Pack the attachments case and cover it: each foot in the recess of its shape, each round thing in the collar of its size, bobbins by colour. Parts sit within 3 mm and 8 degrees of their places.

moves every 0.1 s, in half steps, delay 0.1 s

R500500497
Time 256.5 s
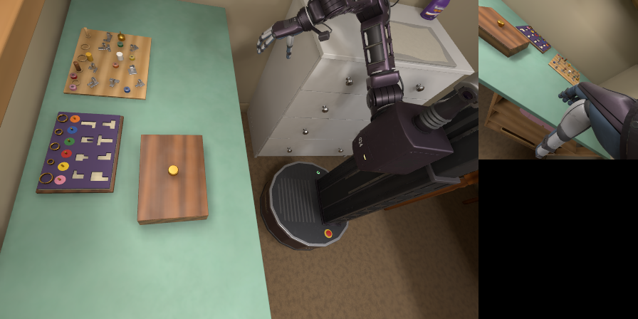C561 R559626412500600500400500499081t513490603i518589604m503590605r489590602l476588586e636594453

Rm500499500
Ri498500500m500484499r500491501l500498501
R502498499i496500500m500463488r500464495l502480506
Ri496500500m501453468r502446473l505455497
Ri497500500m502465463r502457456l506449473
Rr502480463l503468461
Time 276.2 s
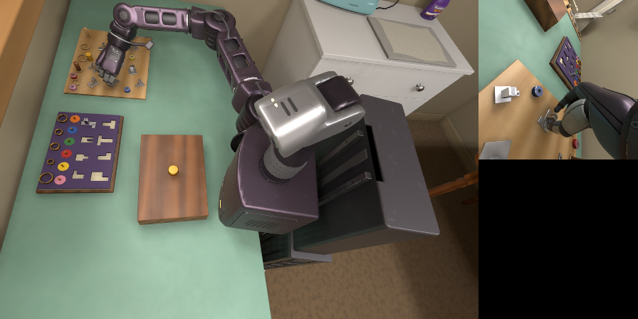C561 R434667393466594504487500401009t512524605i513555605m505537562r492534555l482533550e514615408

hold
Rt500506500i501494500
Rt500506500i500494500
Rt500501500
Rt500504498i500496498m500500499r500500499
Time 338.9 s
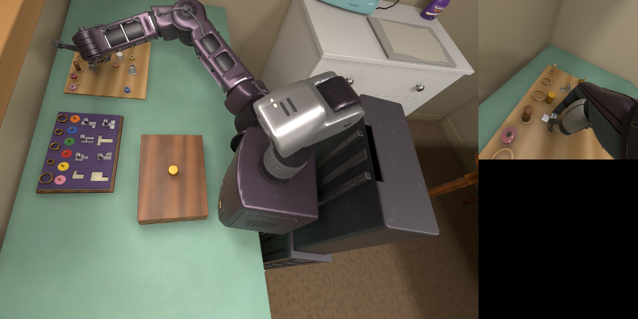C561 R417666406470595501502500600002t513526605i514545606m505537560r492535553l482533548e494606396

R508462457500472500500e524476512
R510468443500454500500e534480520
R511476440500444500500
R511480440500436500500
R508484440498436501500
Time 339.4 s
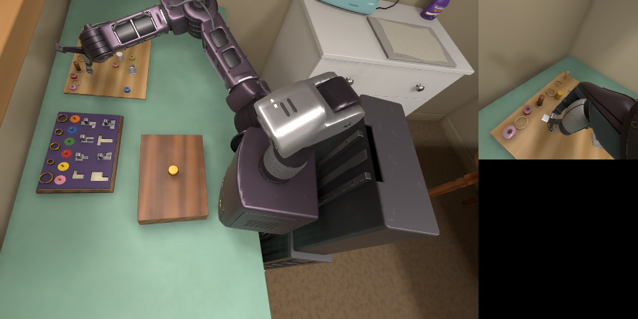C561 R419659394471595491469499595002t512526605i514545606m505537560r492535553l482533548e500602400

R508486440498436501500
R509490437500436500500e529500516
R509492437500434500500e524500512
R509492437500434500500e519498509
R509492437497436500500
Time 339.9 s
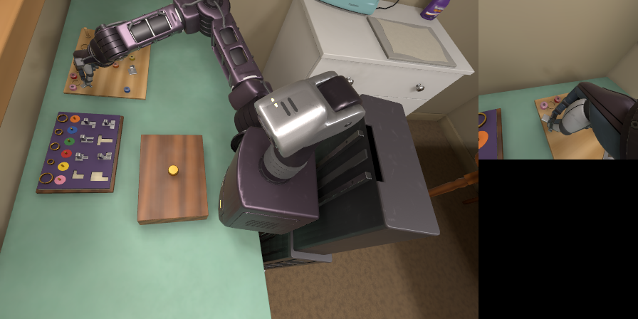C561 R421657379480595477423499564002t512526605i514545606m505537560r492535553l482533548e507602404

R509492437497436500500
R507494438500436500500
R506496436500436500500
R505496435500436500500
R505496439497440500500
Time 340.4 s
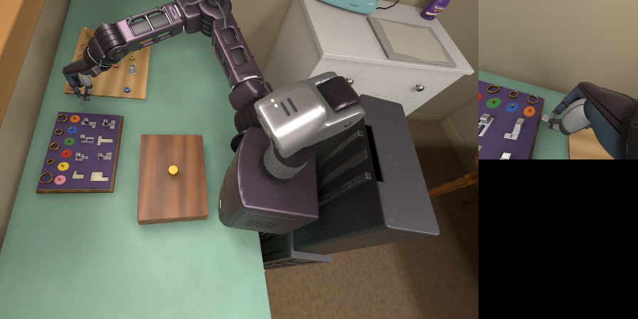C561 R423655363496595470401500514002t512526605i514545606m505537560r492535553l482533548e508602404

R505498459498460501500
R503498483500482500500
hold
hold
R502500499
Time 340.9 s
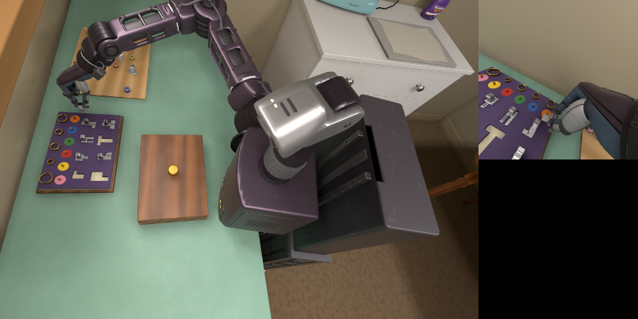C561 R424655357503595469400500490002t512526605i514545606m505537560r492535553l482533548e505603403

hold
R503500493500496500500
R506500474500476500500e487496492
R506498451500452500500e472506486
R506498436500440500500e464516481
R506500434500436500500e454520474
R508500433500434500500
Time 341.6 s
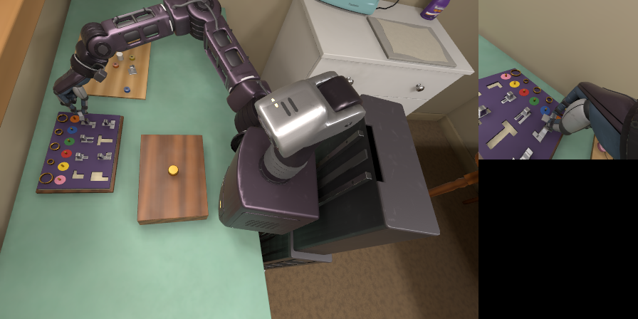C561 R425655349511595471406500465002t512526605i514545606m505537560r492535553l482533548e500604401

R508500433500434500500
R509502431498434501500
R509504434498436501500
R509504434500436500500
R508504433500436500500e444512437
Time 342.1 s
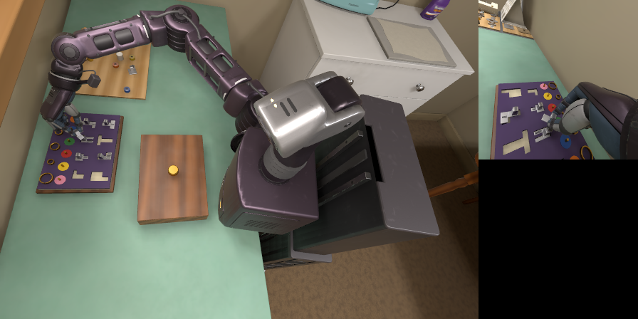C561 R427656333525595481440500420002t512526605i514545606m505537560r492535553l482533548e487609391

R509506431500436500500e443508428
R511508433500436500500
R511512433500440500500
R510514436500446500500e456510419
R509520444501462502500e470498435
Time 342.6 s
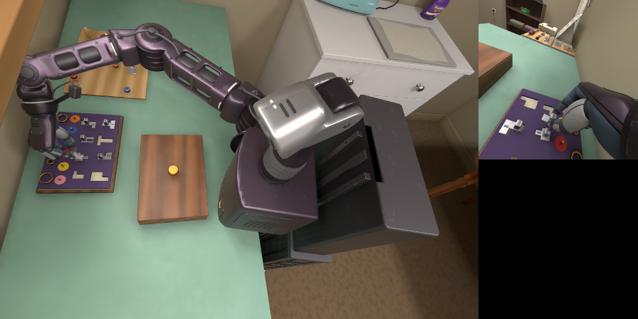C561 R429658317531595497491499400002t512526605i514545606m505537560r492535553l482533548e473613373

R508522457501478502500
R507520475501490502500
R503516490
hold
hold
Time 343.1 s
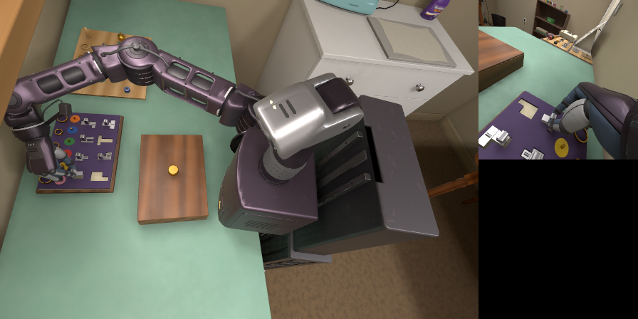C561 R431663309531595503511500401002t512526605i514545606m505537560r492535553l482533548e469614363

hold
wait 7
R502500496502504499500
R501500494503508498500
R501500494505510496500
R501500494506510498500
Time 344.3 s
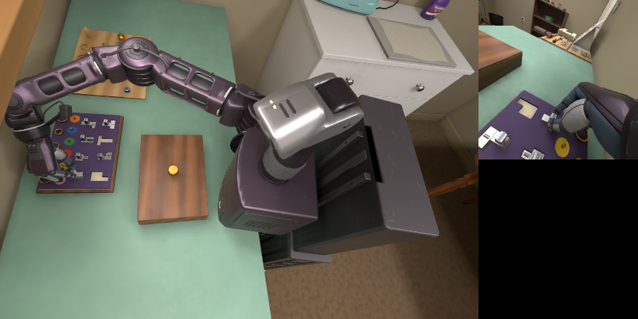C561 R430663308531595503508501400002t512526605i514545606m505537560r492535553l482533548e469614363

R501502494
R500502497
R502504499
hold
R502502499
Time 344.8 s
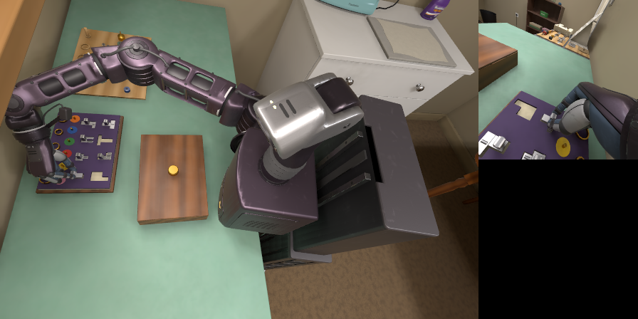C561 R430664308533594504503503400002t512526605i514545606m505537560r492535553l482533548e469614363

R502502499
R502504496
R502506496
hold
hold
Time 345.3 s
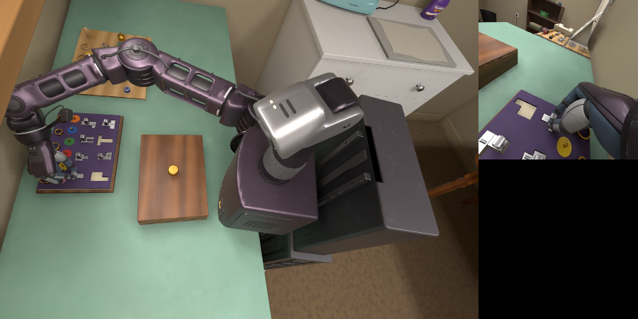C561 R430665308533594504503503400002t512526605i514545606m505537560r492535553l482533548e468615363

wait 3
R502500499t501503499i500499500
Rt500499500i500501500
R502502499t500498500i500502501
R502500499t500496500i499504500
Rt500493499i498515500m500500501r500500501l500500501
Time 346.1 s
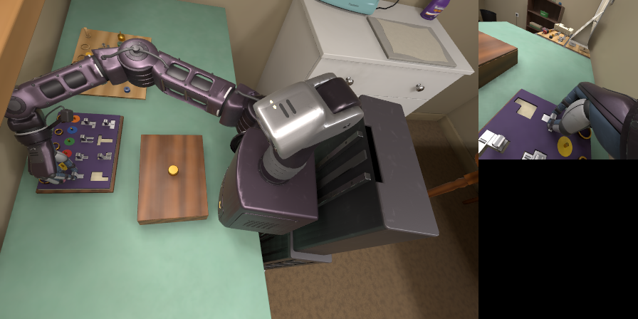C561 R430666308532594504503503400004t512524605i514545606m505537560r492535553l482533548e468615363

R502496499t500496499i499510499m500500502
R503480500t500501499i499506499r500500502
R504464509500502500500t500504500i500500499l501500501
R507458540498508501500i500499500m500500501e517474540
R510464572500518503500r500499501e533472570
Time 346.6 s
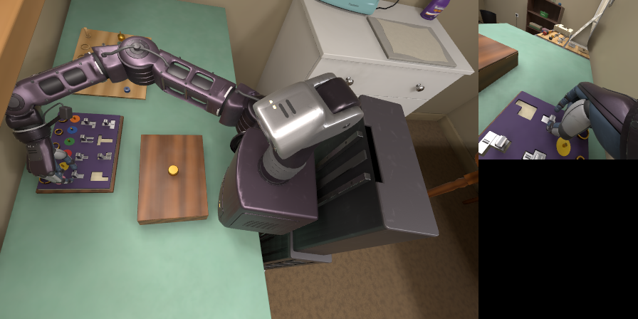C561 R430662309533594504503503400012t512522604i512555605m505537562r492535555l482533549e469614364

R515474595501528504500e549476591
R516482604499534506500e565482599
R519486607499536506500
R519490607501538504500
R516492607502538506500
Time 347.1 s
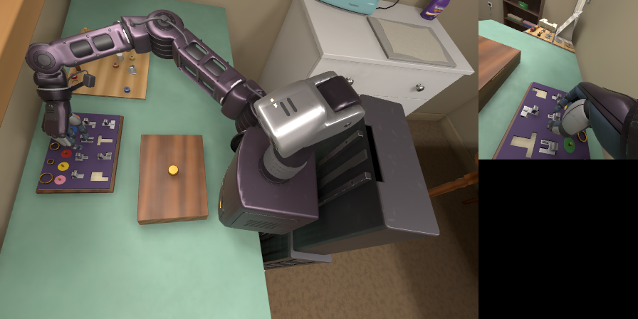C561 R434656331529596496479502402010t512524604i513555605m505537562r492534556l482533550e482608386

R517494609502538506500
R517496609502538506500e578500560
R517498609502538506500e574498550
R517498609504538505500
R517500609504538505500
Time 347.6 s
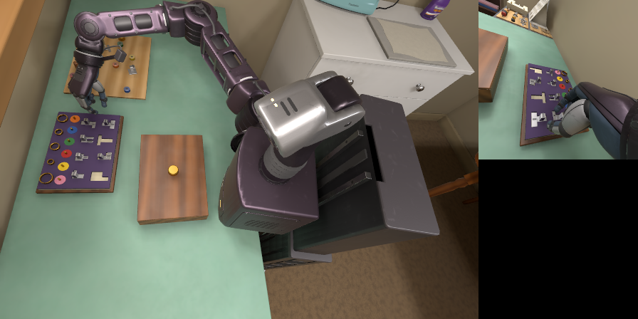C561 R437655359521597488448501414010t512524604i513555605m505537562r492534556l482533550e501608402

R517504609505538506500
R518506606505538506500
R518508606505538504500
R516510604505538504500
R515516605505536504500
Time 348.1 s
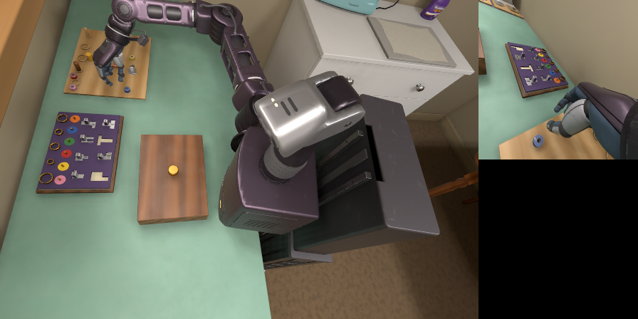C561 R441657386512598486423500436009t512524604i513555605m505537562r492534556l482533550e518611410

R515520603505534504500
R513526587505528504500
R511530566504518502500
R507532537503508500500e502502499
R502528513
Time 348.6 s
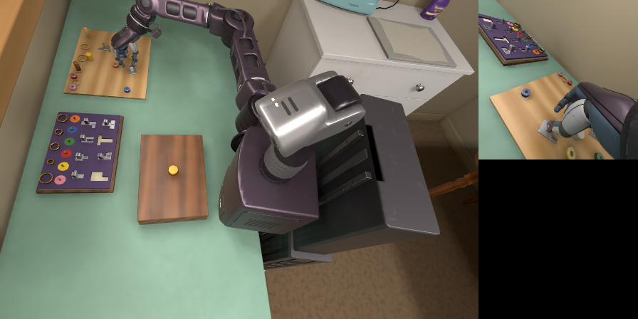C561 R445662409506599487409500458009t512524604i513555605m505537562r492534556l482533550e526615412

R500520500
R500514497
R500506497
hold
hold
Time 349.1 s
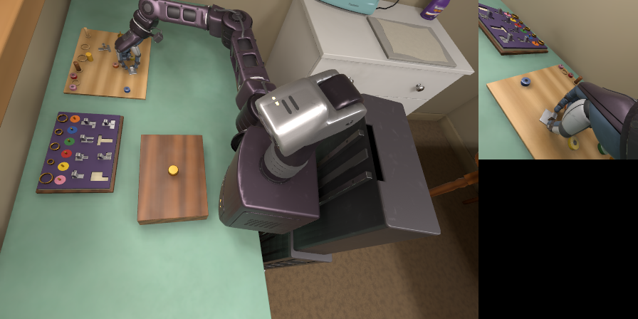C561 R445667412506599487409500459009t512524604i513555605m505537562r492534556l482533550e526615412

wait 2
Rt500505500i500495500
R502500499
Rt500505500i501494500
Rt500505500i501494500
Rt500505500i501494500
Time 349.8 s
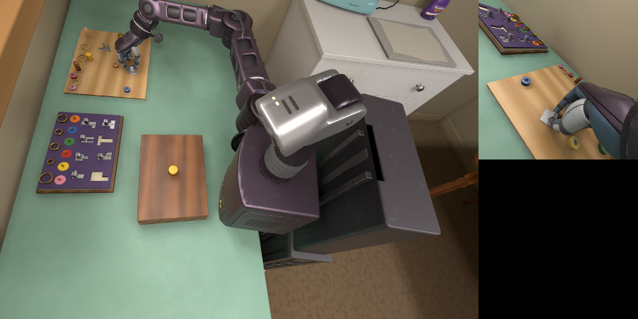C561 R445668412506599487409500459003t513528605i513550606m505537562r492534556l482533550e526615412

Rt500502499i500497499
R500500497t500502499i500496498m500500498r500500499l500500499
R500498497r500500498
R499490496t501503499i501497499m500500498l500500498
R498480494500504500500m500500498r500501498
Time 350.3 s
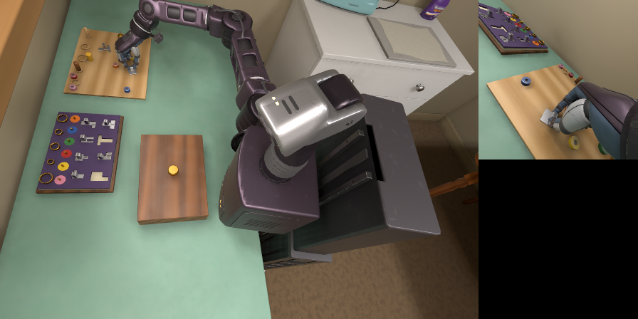C561 R445668412506599487409500459001t512528605i513548605m505537561r492534555l482533549e526615412

R494476485500512500500
R488480477500524500500
R482486469500534500500
R480490462500542500500
R479494461500544500500
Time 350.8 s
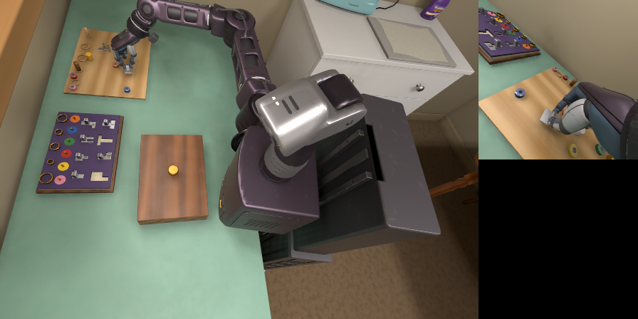C561 R442664408504599486404500473001t513529605i514548606m505537559r492534553l482533548e528614412

R478496459500546500500
R477498458500548500500
R477498458501548502500
R478500459501546502500e475488493
R478502459500546500500e470484492
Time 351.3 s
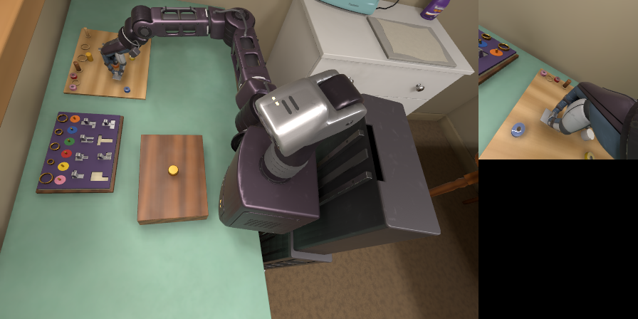C561 R437663398499599486401500512001t513529605i514548606m505537559r492534553l482533548e526613412

R480506462500544500500e463486490
R483508466500540500500
R486512473498530501500
R489514478498520501500
R493514487500510500500
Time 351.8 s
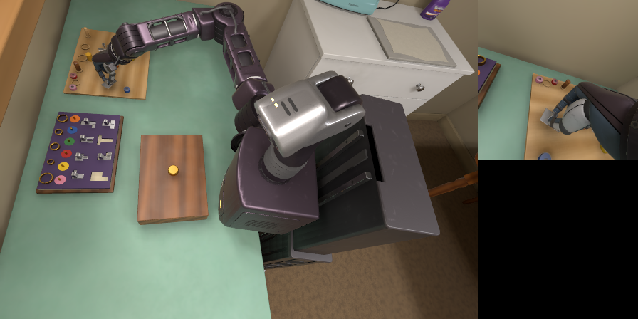C561 R431665390494599488411500545001t513529605i514548606m505537559r492534553l482533548e518610410

R498510494
R502506499
hold
hold
hold
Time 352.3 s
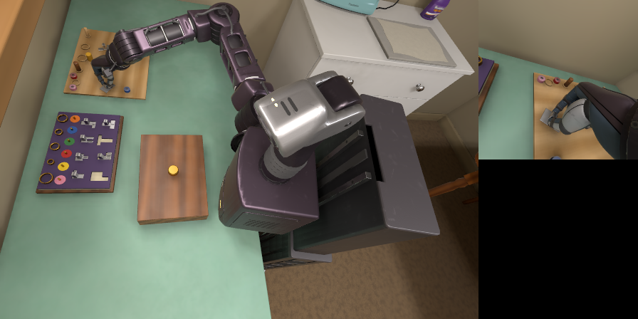C561 R431667388493599488413500549001t513529605i514548606m505537559r492534553l482533548e516611409

R500500497t500502500i500499500
Rt499500500i500499500
Rt500498500i500502500
R502500499t500496500i499504500
Rt501495500i500505500
R502498499t500497500i499505500m500500501r500500501l500500501
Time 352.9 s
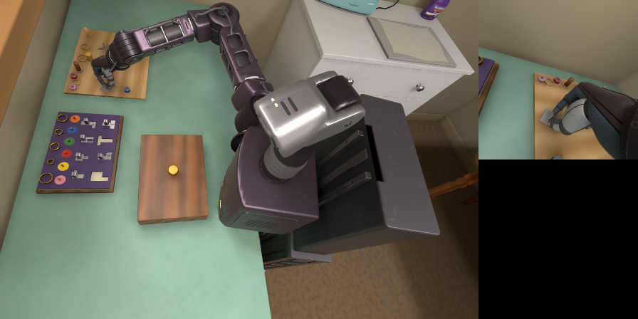C561 R431668388493599488413500549004t513527605i514550606m505537559r492534553l482533548e516611409

R500486497500496500500m500500502
R499474498502488499500r500500502
R499476498503470500500l500500502
R500488500504454499500m500500501
R502496499504442499500r500499501
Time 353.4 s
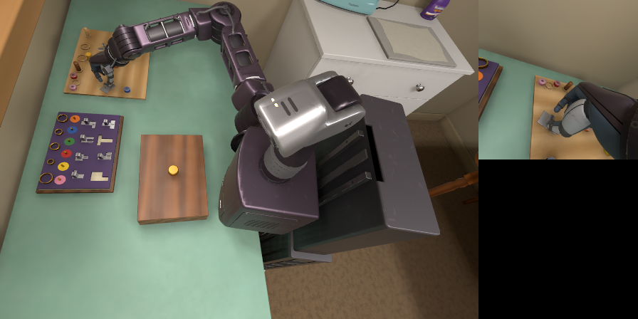C561 R430664388495599488409500540010t513524605i513555606m505537561r492534554l482533549e517610409

R500496497506436498500m500500501
R499496496507434500500
R499496496506434501500
R499498496506434501500
R499498496507434503500e481502494
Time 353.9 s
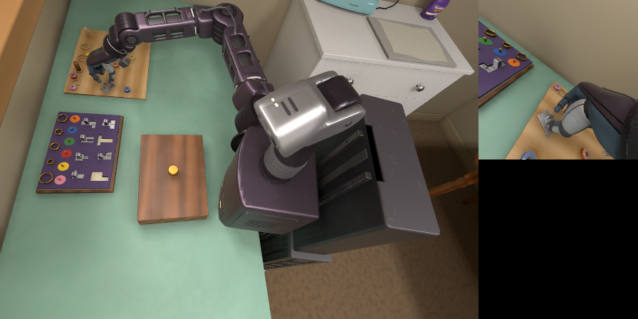C561 R431664388501600492401500488010t513524605i513555606m505537562r492533556l482533550e518611410

R499500496505434504500
R499500496505434504500
R500502497505432504500
R500502497505434504500
R502502496505440504500
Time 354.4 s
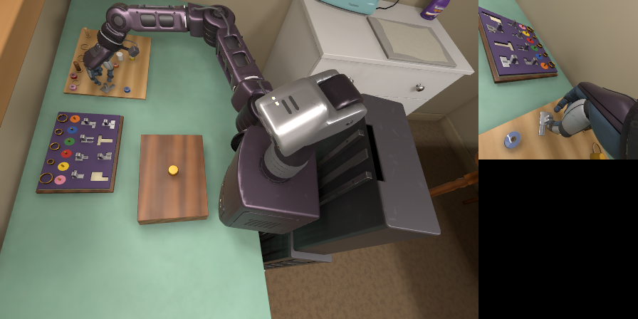C561 R430664388502600497422500437010t513524605i513555606m505537562r492533556l482533550e512613408

R502502496502450503500
R502508499501468502500
R502512499501484502500e486500491
R502514499
R500510497501498502500
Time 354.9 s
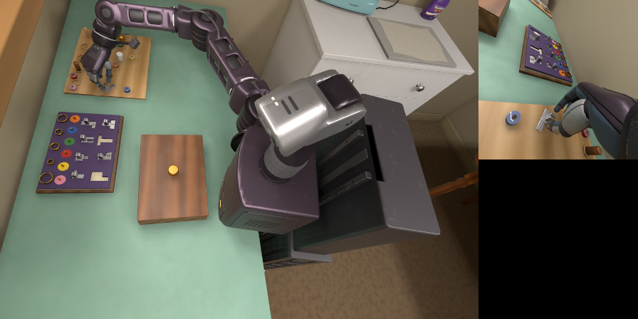C561 R430666388500600499450500413010t513524605i513555606m505537562r492533556l482533550e505615404

hold
R502502499
R502500499
hold
hold
R500500497502494499500t500506500i501493500
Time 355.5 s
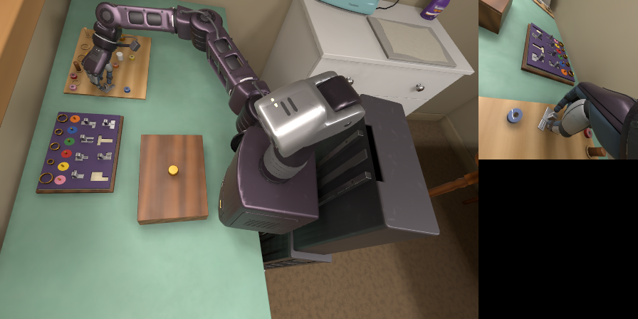C561 R430667388500600500451500413010t513524605i513555606m505537562r492533556l482533550e505615404

R500502497502490499500
Rt500506500i501492500
Rt500505500i500493500
Rt500502499i500496499
Rt500503499i500495498m500500499r500500499l501500499
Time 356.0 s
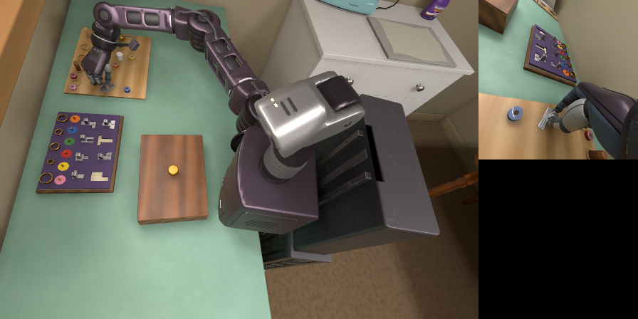C561 R430668388500600500455500411001t513529605i513549607m505537562r492533556l482533550e503615404

Ri501496498m500500498r500500498l501500498
R502498499i500498498
R503488498m500500498r500501498
R503474493
R506462474500506500500
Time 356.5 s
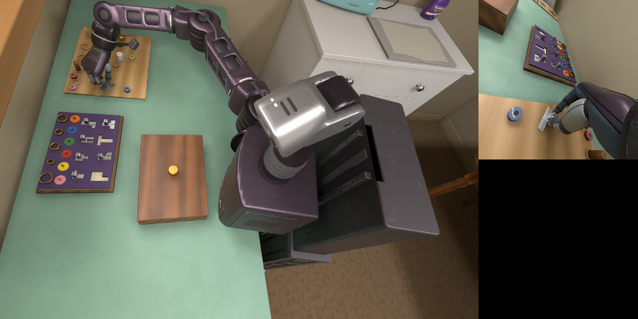C561 R430667388500600500455500411002t512528605i513547606m505537560r492534553l483533548e503615404

R509456454500514500500
R514460431500526500500
R518466413500534500500
R520474401498538501500e524478510
R519480397498538501500e512476503
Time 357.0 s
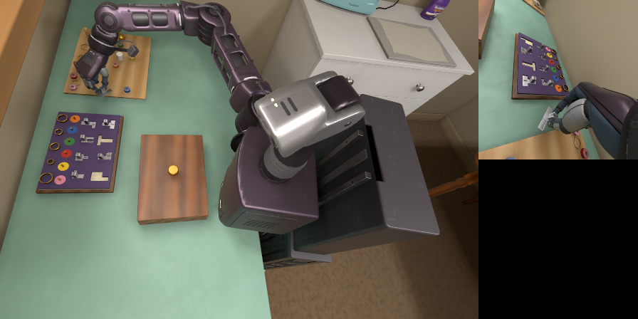C561 R433658373500600501439501421002t512528605i513548605m505537559r492534553l483533548e509611406

R519486397498540501500e499470496
R519490397498540501500e489474491
R519492397497540500500e471476481
R519496397499540498500e460474475
R518500398499540498500e447472464
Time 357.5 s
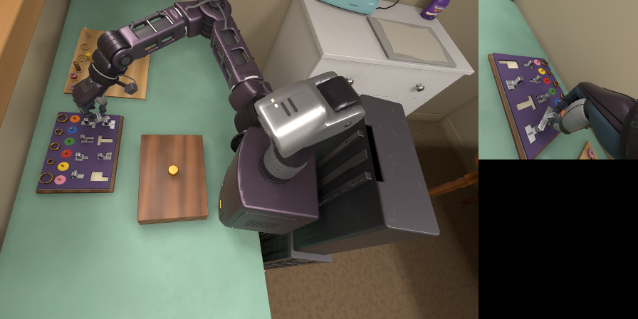C561 R437655347500600500416500445002t512528605i513548605m505537559r492534553l483533548e507604405

R519502397498540501500
R518506398498540501500
R518508398498540501500
R517514404498536501500
R517520414500532500500e426492415
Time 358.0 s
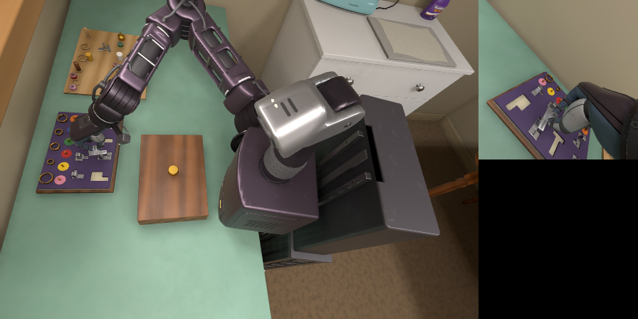C561 R442657322500600500403500476002t512528605i513548605m505537559r492534553l483533548e491598392

R513524436500522500500e445498431
R510526456500512500500e464496450
R506522478e483496473
R503516490e493492487
Re499494496
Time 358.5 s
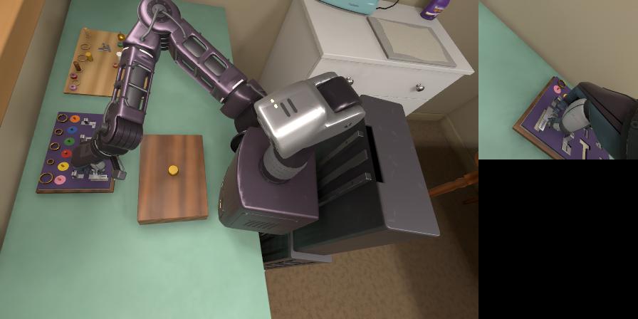C561 R444662310500600500401500489002t512528605i513548605m505537559r492534553l483533548e478597377

hold
hold
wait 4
R502500499500502500500
hold
R502498499500500500500
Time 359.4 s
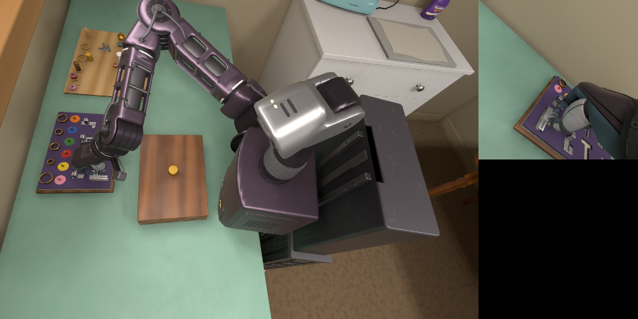C561 R444663310500600500400500490002t512528605i513548605m505537559r492534553l483533548e478597377

R500498497
hold
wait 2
R500500500501504494500
R499500498501508487500
R498500497501510484500
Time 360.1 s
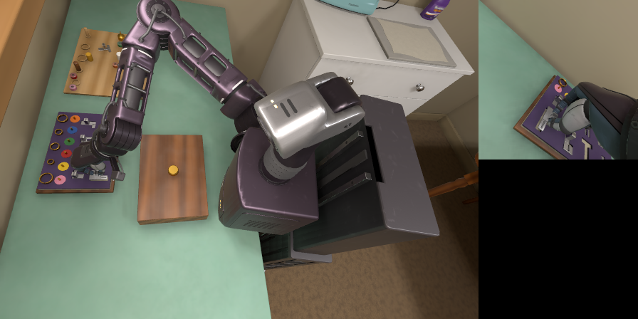C561 R444663311503600500400503491002t512528605i513548605m505537559r492534553l483533548e478597376

R498500497501508484500
R499502498
hold
R503502498
R503502498
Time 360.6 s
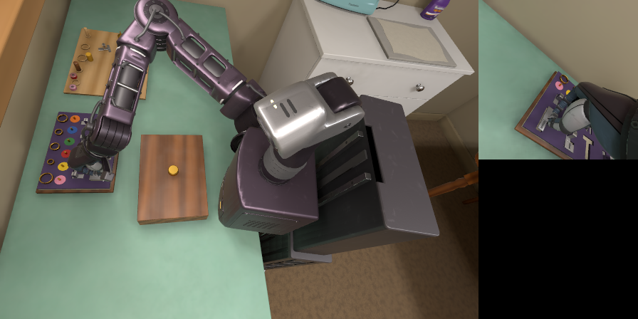C561 R443664310511599500401511496002t512528605i513548605m505537559r492534553l483533548e477596375

R500504497
R500504497
R502504499
R502504499
R502504499
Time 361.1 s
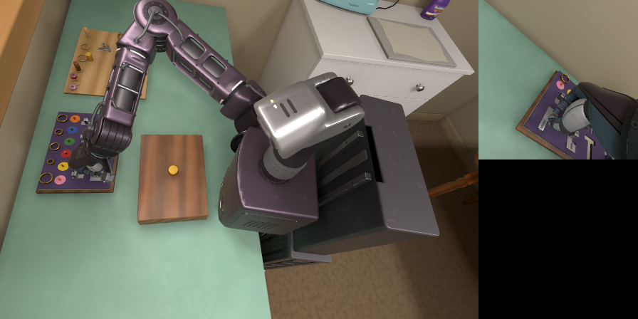C561 R443665310511599500401511496002t512528605i513548605m505537559r492534553l483533548e477597374

hold
hold
hold
hold
Rt500502499i500499500
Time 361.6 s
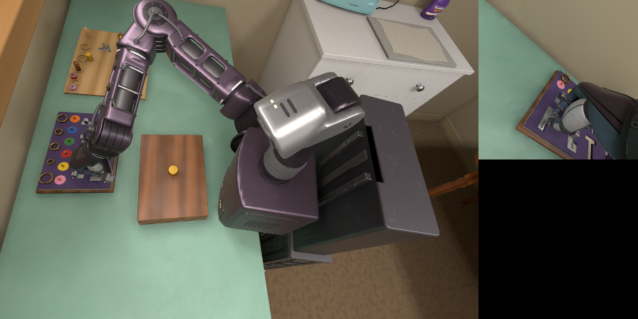C561 R443665310511599500401511496002t512528605i513547605m505537559r492534553l483533548e477597375

R502502499t499500500i500499500
Rt500498500i500502500
Rt500496500i499504500
Rt501490500i499511500m500500501r500500501
R502496499t501492500i500511500l500500501
